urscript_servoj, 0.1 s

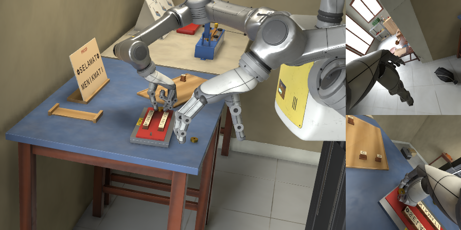R joints 56 79 -76 97 -78 100 24, 412 -418 41, 0 -1 -100, -100 -10 0, 15, tips 16 35 134, 26 66 135, 7 65 135, -11 47 60. L joints 34 134 -27 144 95 -40 53, 446 399 333, 0 0 -100, -100 0 0, 104, tips 9 10 133, 25 -112 135, 6 -113 135, -11 -113 131. Torso joints 677. Base. Camera 723 1407 815, -18 -90 -40, -98 15 9
servoj([0.9850, 1.3743, -1.3349, 1.6974, -1.3575, 1.7489, 0.4151]) # right
rq_move(219) # right
set_thumb([0.016, 0.035, 0.134]) # right
set_index([0.026, 0.066, 0.135]) # right
set_middle([0.007, 0.065, 0.135]) # right
set_ring([-0.011, 0.047, 0.060]) # right
servoj([0.5887, 2.3358, -0.4655, 2.5059, 1.6528, -0.7032, 0.9167]) # left
rq_move(0) # left
set_thumb([0.009, 0.010, 0.133]) # left
set_index([0.025, -0.112, 0.135]) # left
set_middle([0.006, -0.113, 0.135]) # left
set_ring([-0.011, -0.113, 0.131]) # left
set_torso([0.677])
set_base([0.000, 0.000, 0.0000])

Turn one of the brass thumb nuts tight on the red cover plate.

servoj([0.9089, 1.4401, -1.3147, 1.6348, -1.1338, 1.5927, 0.6862]) # right
rq_move(254) # right
set_thumb([0.019, 0.065, 0.122]) # right
set_index([0.023, 0.053, 0.130]) # right
set_middle([0.006, 0.052, 0.129]) # right
set_ring([-0.011, 0.046, 0.061]) # right
servoj([0.5884, 2.3369, -0.4679, 2.5082, 1.6485, -0.7012, 0.9196]) # left
set_torso([0.678])
set_base([0.000, 0.000, 0.0004])
